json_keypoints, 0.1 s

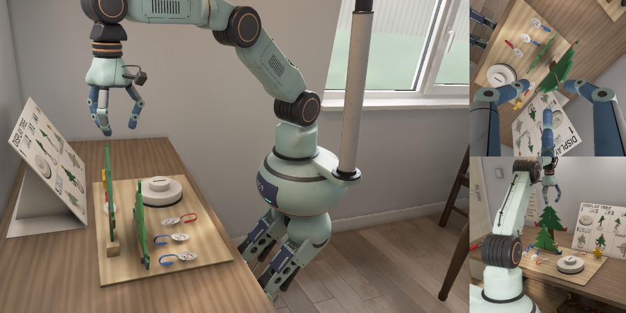R 581 161 1109, -2 4 -100, 99 11 -2, 62, tips 0 -41 146, 33 19 146, -33 19 146. Base. Camera 666 949 1372, -42 -82 -39, -90 42 9
{"arm": {"points": [583.5, 156.1, 1228.7, 540.3, 156.8, 1109.5, 621.6, 165.9, 1108.2], "thumb": [0.0, -41.3, 146.2], "index": [32.7, 18.7, 145.8], "middle": [-32.7, 18.7, 145.8]}, "base": [0.0, 0.0, 0.000]}

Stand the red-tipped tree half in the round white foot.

{"arm": {"points": [597.6, 173.8, 1217.8, 550.9, 176.8, 1098.0, 643.2, 175.8, 1097.6], "thumb": [0.0, -44.5, 147.2], "index": [38.6, 21.9, 147.0], "middle": [-38.6, 21.9, 147.0]}, "base": [0.0, -0.2, 0.000]}
